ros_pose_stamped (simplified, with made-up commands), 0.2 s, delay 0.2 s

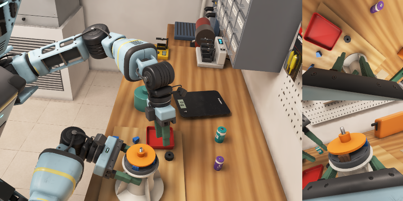R 596 75 101, 96 3 -26, 3 -100 -1, 79. L 636 191 123, 18 -19 -97, 55 -80 26, 44. Base. Camera 703 -403 729, -15 78 -61, 97 23 5
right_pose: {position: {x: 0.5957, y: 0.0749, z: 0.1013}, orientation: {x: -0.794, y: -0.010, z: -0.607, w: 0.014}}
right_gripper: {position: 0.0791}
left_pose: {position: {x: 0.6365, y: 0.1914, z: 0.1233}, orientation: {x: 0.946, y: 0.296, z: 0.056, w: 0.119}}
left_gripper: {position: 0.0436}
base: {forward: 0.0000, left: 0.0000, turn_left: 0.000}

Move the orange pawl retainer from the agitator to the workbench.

right_pose: {position: {x: 0.5959, y: 0.0750, z: 0.1011}, orientation: {x: -0.794, y: -0.010, z: -0.608, w: 0.012}}
right_gripper: {position: 0.0703}
left_pose: {position: {x: 0.6021, y: 0.1670, z: 0.1738}, orientation: {x: 0.967, y: -0.027, z: 0.174, w: 0.185}}
base: {forward: -0.0001, left: 0.0000, turn_left: 0.000}
